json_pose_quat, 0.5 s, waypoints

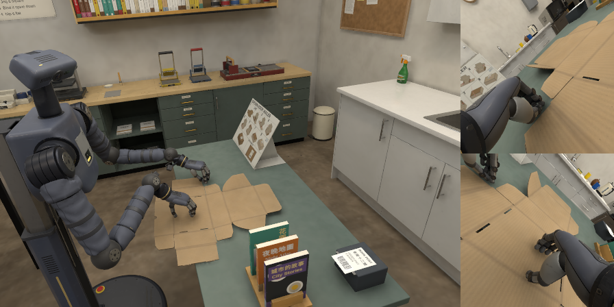R 427 -25 826, -1 1 -100, 100 1 -1, 51, tips 15 14 124, 21 80 125, 4 80 125, -12 81 122, -27 83 109. L 572 210 814, 33 -16 -93, -84 41 -37, 0, tips 13 -44 121, 23 -51 126, 4 -51 126, -13 -51 122, -27 -53 109. Base. Camera 390 -1094 1664, 22 86 -47, 96 -27 -6
{"right": {"position": [0.427, -0.025, 0.826], "rotation": [0.005, -0.704, -0.710, 0.000], "gripper": 0.051, "thumb": [0.015, 0.014, 0.124], "index": [0.021, 0.080, 0.125], "middle": [0.004, 0.080, 0.125], "ring": [-0.012, 0.081, 0.122], "little": [-0.027, 0.083, 0.109]}, "left": {"position": [0.572, 0.210, 0.814], "rotation": [0.100, -0.521, 0.833, -0.160], "gripper": 0.000, "thumb": [0.013, -0.044, 0.121], "index": [0.023, -0.051, 0.126], "middle": [0.004, -0.051, 0.126], "ring": [-0.013, -0.051, 0.122], "little": [-0.027, -0.053, 0.109]}, "base": [0.000, 0.000, 0.000]}

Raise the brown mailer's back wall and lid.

{"right": {"gripper": 0.052, "thumb": [0.015, 0.013, 0.124], "little": [-0.027, 0.083, 0.110]}, "left": {"position": [0.548, 0.211, 0.812], "rotation": [0.104, -0.539, 0.821, -0.158], "thumb": [0.014, -0.042, 0.122], "index": [0.022, -0.050, 0.126], "middle": [0.003, -0.050, 0.125]}}
